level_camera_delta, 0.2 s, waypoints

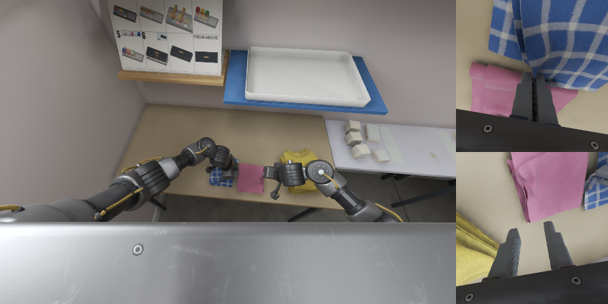R 187 730 306, -13 91 38, -98 -19 10, 30. L 31 822 344, 31 95 3, 1 -3 100, 3. Base. Head 0 60. Camera 1620, 0 87 50, 100 0 0

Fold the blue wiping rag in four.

R500500500500500500500 L486489490503503500497 B500500500 E500499
